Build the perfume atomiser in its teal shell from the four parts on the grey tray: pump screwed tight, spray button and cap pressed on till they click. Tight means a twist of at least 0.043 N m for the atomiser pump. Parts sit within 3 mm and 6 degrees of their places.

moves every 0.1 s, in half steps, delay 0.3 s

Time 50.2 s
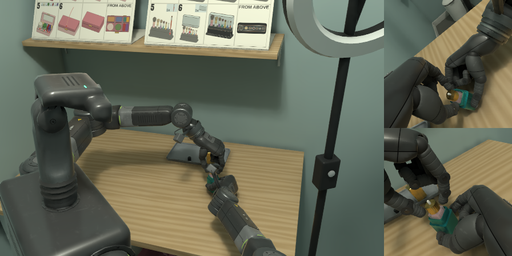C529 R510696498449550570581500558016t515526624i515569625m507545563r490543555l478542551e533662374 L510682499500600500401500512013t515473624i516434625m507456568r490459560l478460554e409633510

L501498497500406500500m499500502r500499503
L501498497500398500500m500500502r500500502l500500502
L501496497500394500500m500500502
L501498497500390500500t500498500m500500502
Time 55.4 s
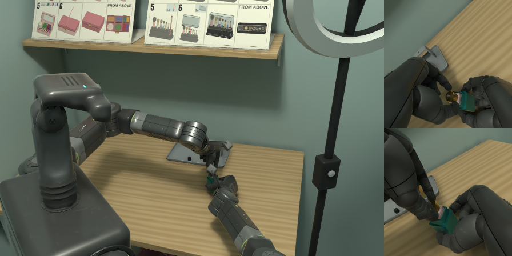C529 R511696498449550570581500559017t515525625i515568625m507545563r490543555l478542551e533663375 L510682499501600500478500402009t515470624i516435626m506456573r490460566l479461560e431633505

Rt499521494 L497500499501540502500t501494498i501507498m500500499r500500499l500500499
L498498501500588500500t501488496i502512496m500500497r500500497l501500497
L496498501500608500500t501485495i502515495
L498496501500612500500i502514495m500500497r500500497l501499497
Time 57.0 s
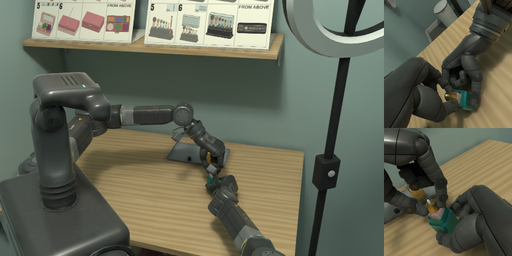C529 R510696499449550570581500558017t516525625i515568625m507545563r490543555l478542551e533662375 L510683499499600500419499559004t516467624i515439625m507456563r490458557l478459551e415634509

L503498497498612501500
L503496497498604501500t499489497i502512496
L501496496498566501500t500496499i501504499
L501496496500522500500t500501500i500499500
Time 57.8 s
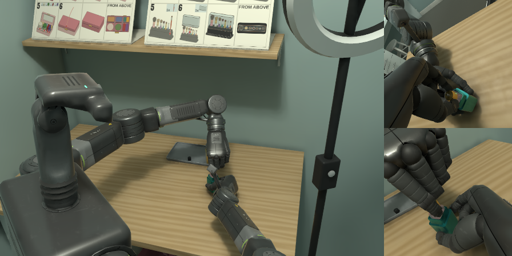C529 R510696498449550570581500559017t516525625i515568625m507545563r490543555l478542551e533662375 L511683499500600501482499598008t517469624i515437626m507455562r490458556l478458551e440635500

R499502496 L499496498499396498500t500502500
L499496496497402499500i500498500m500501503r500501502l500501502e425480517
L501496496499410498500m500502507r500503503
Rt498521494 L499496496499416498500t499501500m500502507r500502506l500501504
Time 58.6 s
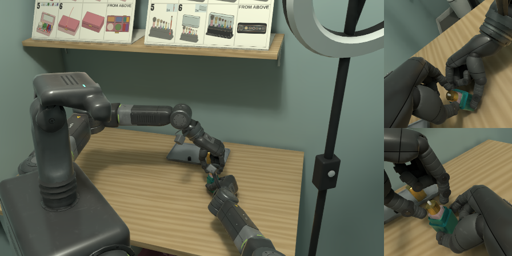C529 R510696498449550570581500558017t515526624i515569625m507545563r490543555l478542551e533662374 L510683499500600500400500507012t515472624i515433626m507457570r490460561l478460555e409630510

L501496497500406500500m500500502r500500502
L501496497500398500500r500500502
L501498497500392500500r500500502e583500483
L499498498500390500500t500498500i500504499m500499500
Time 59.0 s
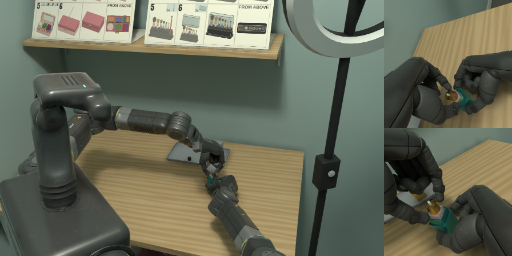C529 R510696498449550570581500558017t515526624i515569625m507545563r490543555l478542551e533662374 L510683499500600500415500448013t515473624i515433626m506457573r490460564l478460559e413631509

L499498498501386502500t500496500i500507499
L499498496501394502500t500496500i500506500e597496461
L499498496501432502500t500496500e561484473
L499496498501478502500t500501500i500501500
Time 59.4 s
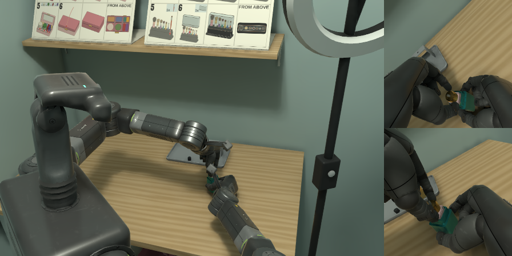C529 R510696498449550570581500558017t515526624i515569625m507545563r490543555l478542551e533662374 L510683499501600499479500402009t515471624i515436625m506456574r490460566l478460559e431633505

L497498499501540502500t500496499i501506498m500500499r500500499e471486514
L497500499501588502500t501490497i502511496m500500497r500500497l501500498
L497498499500608500500t501486495i502513495
L497498499500612500500t501485495i502513495m500500497r500500497l501499497
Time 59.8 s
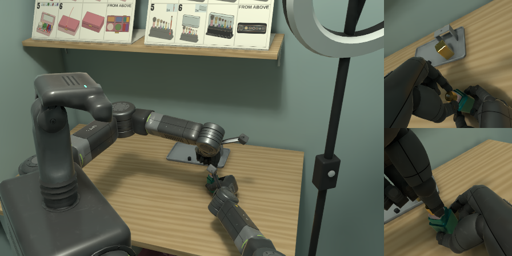C529 R510696498449550570581500559017t515525624i515568625m507545563r490543555l478542551e533662374 L510683499500600500496500400007t515470624i515439625m506456574r490460566l478460559e436630503

L500498500500612500500i502513496m500500497r500500497
L500498500500606500500m500500497r500500497l500500498
L500496500499598498500m500500497r500500497l500500498
L500496500499588498500i502513495m500500497l500500498
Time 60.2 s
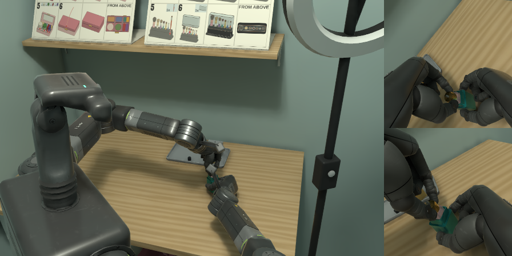C529 R510696498449550570581500558017t515526624i515569625m507545563r490543555l478542551e533662374 L510683499499600500419499441005t516468624i516440625m507456569r490460562l479460556e417630508

L501498502499582498500m500500497r500499497l500499498
L501498502499582498500
L500496500499580498500m500500497l500499498e512510498
L502498499500582500500
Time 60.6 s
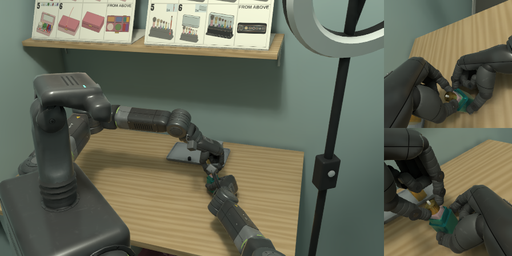C529 R510696498449550570581500558017t515526624i515569625m507545563r490543555l478542551e533662374 L510683499499600500400499500005t516468624i516440625m507456566r490460558l478459553e409631510

L502498499500584500500t500486496m500499498r500499499l500499498e546510493
L502498499499588498500
L503496501499596498500
L502498499500606500500r499499499
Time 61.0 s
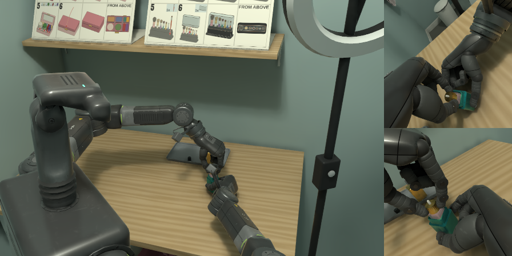C529 R510696498449550570581500558017t515526624i515569625m507545563r490543555l478542551e533662374 L510683499499600500418499557005t516468624i516440625m507455563r490459557l478458551e415634509

L501498497500612500500e617498459
L501498497500608500500
L503496497
L503496497498510501500
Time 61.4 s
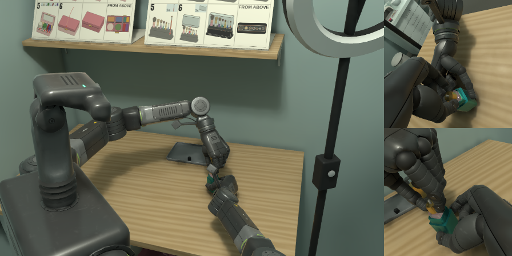C529 R510696499449550570581500558016t515526624i515569625m507545563r490543555l478542551e533662374 L510683499500600500471500596005t516468624i516440625m507455563r490458556l478458551e433636503

L499498498500490500500
L499498498
hold
hold
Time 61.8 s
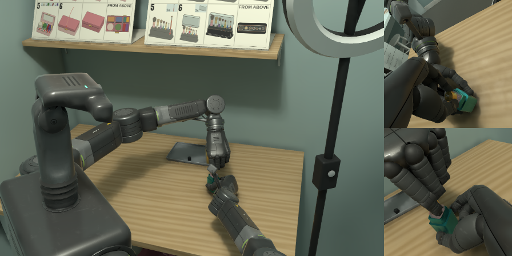C529 R511696498449550570581500558016t515526624i515569625m507545563r490543555l478542551e533662374 L510683499499600500493500600005t516467624i516440625m507455563r490458556l478458551e441635500

Lt501490497i502509497m500500501r500500501l500500501
Lt500503500i500497500m500500502r500501502
Lt500505500i500495500m500500503r500501502l500501502
Li499497500r500500502
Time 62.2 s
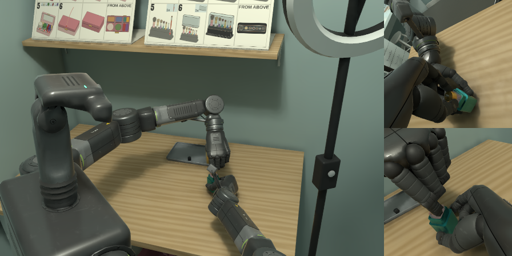C529 R511696498449550570581500558016t515526624i515569625m507545563r490543555l478542551e533662374 L510683499499600500492500600005t516467624i516439625m507455563r490458556l478458551e440635500

Lt501502500m500500502r500500502l501501502
Lm500500502r500500502
Lt501499500i500501500
Lt501494499i501506499m500500502r500500501l500500501
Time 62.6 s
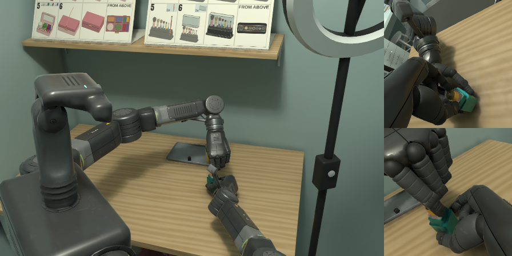C529 R510696498449550570581500558017t515526624i515569625m507545563r490543555l478542551e533663374 L511683499500600500492500600012t517472624i515435625m507455567r490459560l478459554e441635500

Lt500486497i502515497r500500501
Lt500481495i503519495
Lt496483495i503518494r500500501
Li503518493l501500501
Lt498483495m500500501
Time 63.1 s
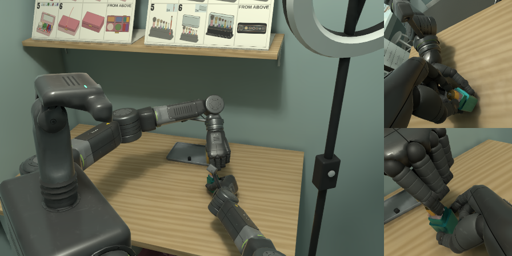C529 R510696498449550570581500558017t515526624i515569625m507545563r490543555l478542551e533663374 L511683499500600500492500600005t517467623i516439625m507455568r490459561l478459554e441635500

Lt500482495i503518493
Li504518493
Lt502481494
Lt503480494i504519493
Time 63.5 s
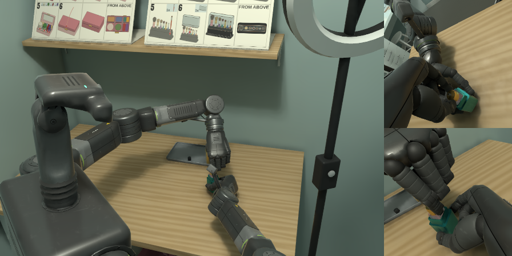C529 R510696498449550570581500558017t515526624i515569625m507545563r490543555l478542551e533663374 L511683499500600500492500600003t511466624i516440625m507455569r490459562l479459555e441635500

Lt504481495
L497498499500500500500t504481495i499520493
Lt506487498i497515495r500500501
Lt501500500i500504498
